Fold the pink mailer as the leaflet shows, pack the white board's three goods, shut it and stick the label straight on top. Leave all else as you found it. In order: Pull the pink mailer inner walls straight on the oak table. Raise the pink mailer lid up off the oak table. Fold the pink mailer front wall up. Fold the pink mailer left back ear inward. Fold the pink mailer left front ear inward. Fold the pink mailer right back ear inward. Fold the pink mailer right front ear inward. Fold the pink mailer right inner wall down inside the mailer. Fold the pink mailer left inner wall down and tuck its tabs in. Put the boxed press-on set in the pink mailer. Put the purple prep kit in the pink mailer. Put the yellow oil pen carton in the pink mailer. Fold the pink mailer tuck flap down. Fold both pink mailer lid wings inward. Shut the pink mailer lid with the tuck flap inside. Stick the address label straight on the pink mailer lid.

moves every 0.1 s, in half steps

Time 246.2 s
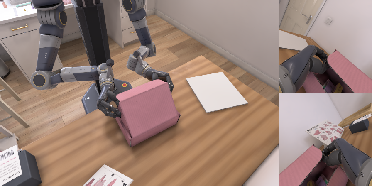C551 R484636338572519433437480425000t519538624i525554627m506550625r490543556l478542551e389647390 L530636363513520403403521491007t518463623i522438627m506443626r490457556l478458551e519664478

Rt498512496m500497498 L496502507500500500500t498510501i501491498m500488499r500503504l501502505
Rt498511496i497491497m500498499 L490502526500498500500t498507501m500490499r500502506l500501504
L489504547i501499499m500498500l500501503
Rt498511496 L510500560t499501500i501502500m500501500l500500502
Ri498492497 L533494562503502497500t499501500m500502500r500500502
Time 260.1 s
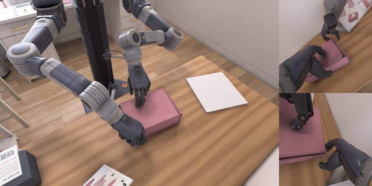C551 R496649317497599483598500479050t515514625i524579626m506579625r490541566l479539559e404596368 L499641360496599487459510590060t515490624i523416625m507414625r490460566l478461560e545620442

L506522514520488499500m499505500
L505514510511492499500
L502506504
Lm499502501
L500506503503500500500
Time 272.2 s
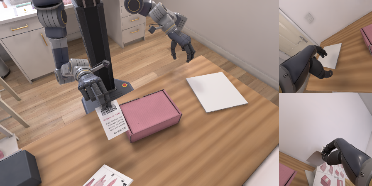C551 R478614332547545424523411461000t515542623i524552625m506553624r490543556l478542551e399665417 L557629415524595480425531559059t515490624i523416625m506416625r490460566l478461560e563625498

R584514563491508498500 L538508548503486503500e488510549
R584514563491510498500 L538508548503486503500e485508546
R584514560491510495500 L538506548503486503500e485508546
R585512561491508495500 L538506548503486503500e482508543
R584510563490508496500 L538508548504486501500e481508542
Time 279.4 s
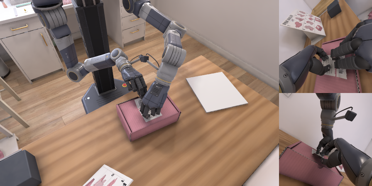C551 R507638362533563429526422443017t515530625i524562626m506563626r490540566l478539559e415666425 L514642345502600497557501582021t517470624i524434625m506434625r490460566l479461560e546610439

R491498519509500505500 Lt497508501
R492500517509500505500 Li501496502m500498501
R492498517507500504500 Lt497508502
R494498513506500503500 Lt497508502i500495502
Lm500498500
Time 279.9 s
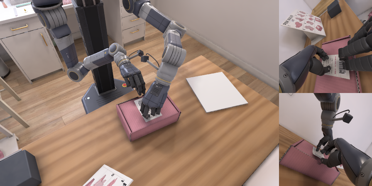C551 R505638366531568433529427439017t515531625i524562626m506563626r490540566l478539559e415666425 L514642345502600497557501582025t515473625i524434626m506432626r490460566l479461560e546610439

Lt497507501i500494501
hold
Lm500501500
R500500500 Li501493501
Lt498507500
R501500499
hold
Li501493501
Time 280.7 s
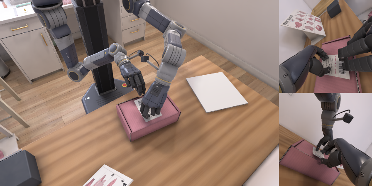C551 R505638366531568434529427438017t515531625i524562626m506563626r490540566l478539559e416666425 L514642345502600497557501582028t514476624i524433625m506432625r490460566l479461560e546610439

hold
Lt499503501
R490498499501498501500 Lm500501500
R453488504509488505500
R418476507516480509500 Lt500502501
R402470500519478509500
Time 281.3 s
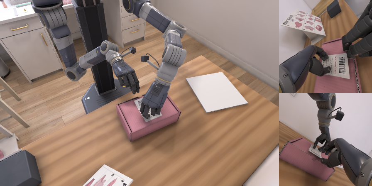C551 R495635367533573441537432436017t515531625i524562626m506563626r490540566l478539559e411667428 L514642345503600497557501582028t514475625i524432625m506433625r490460566l479461560e546610439

R403470490516478509500
R408470476513480509500 Lt500502500
R411470465512484511500 Li500496501
R412470460510484509500e495488446 Lm500499500
R423474465510486507500 L502516504t500501500
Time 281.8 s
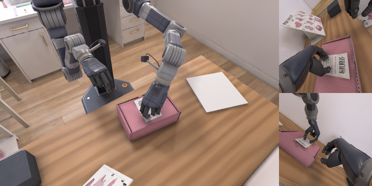C551 R469627361536583457553444436017t515531625i524562626m506563626r490540566l478539559e407666423 L514642345502600497557501582028t514476624i524432625m506433625r490460566l479461560e546610439

R455484481507492504500 L498514514501498499500
R487496496 L493510526t501500501
L487510535503498500500t501500500i501497500
L485510535i501500500
L485510532t502500500i501502500
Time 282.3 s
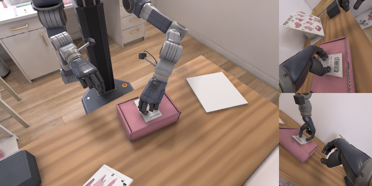C551 R464625358536585461556447437017t515531625i524562626m506563626r490540566l478539559e406665418 L512642350502600497556502583030t514475624i524428626m506432625r490460566l479461560e549612443

L486510533i501503500
L486510533t502500500i501503500
L487508532i500504500
L487508532t501500500e511502515
L487510529i500503500
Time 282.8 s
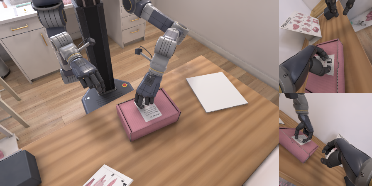C551 R464625358536585461556447437017t515531625i524562626m506563626r490540566l478539559e406665419 L508642357502600497556501583027t516474624i524432626m506432625r490460566l479461560e552614447

L492512520t499499500
L496516510
Lt499500500
Li500501499
hold
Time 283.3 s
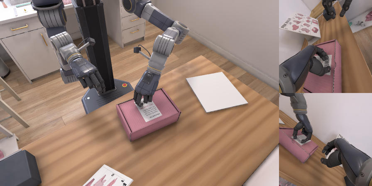C551 R464625358536585461556447437017t515531625i524562626m506563626r490540566l478539559e406665419 L507642359502600497556502583026t515474624i524433625m506432625r490460566l479461560e553615448

hold
R500494500t500496500i500504500m500504500 L502486504t500506500i501494500m500494500
R500490500t500488500i500513500m500513500 L509460508t501515500i501486500m500486500
R500490503t500484500i500516500m500516500 L532444518t500512500i500488500m500488500
R499490504 L555446534i499493500m500494500
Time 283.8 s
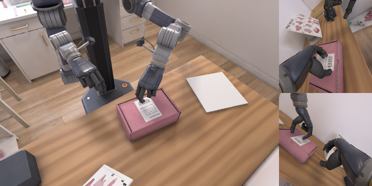C551 R464624358536585461556447437043t515518625i524576626m506576626r490540566l478539559e407664417 L512634362503600498556500583050t515486624i524421625m506420625r490460566l479461560e554611449

R499488504 L571454543t500501500e532480542
R500490503 L579460544m500501500
R499492501 L580464546
R499492501 L579464547
R499490501 L581464547501500499500
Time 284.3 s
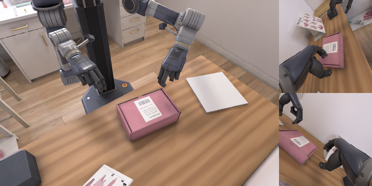C551 R464621358536585461556447437050t515514625i524579626m506579626r490540566l478539559e408663414 L534623375503600498556501583051t515486624i523420625m506420625r490460566l479461560e562608461

R499490501 L574468543e519480539
L544480526e511486524
L513492509
hold
R497498500
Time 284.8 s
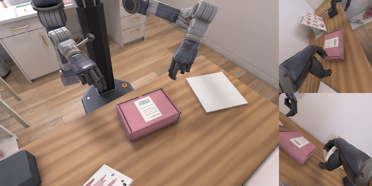C551 R464620358536585461556447437050t515514625i524579626m506579626r490540566l478539559e408662412 L543620379503600498556500583051t515486624i523420625m506420625r490460566l479461560e565606467

hold
hold
hold
hold
hold
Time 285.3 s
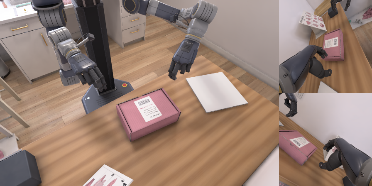C551 R464620358536585461556447437050t515514625i524579626m506579626r490540566l478539559e408662412 L543620379503600498556500583051t515486624i523420625m506420625r490460566l479461560e565606467

hold
R499500501
hold
hold
hold
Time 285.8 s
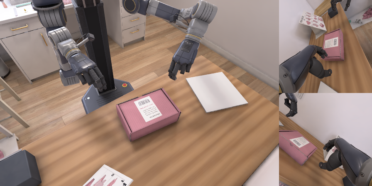C551 R464620358536585461556447437050t515514625i524579626m506579626r490540566l478539559e408662412 L543620379503600498556500583051t515486624i523420625m506420625r490460566l479461560e565606467

done
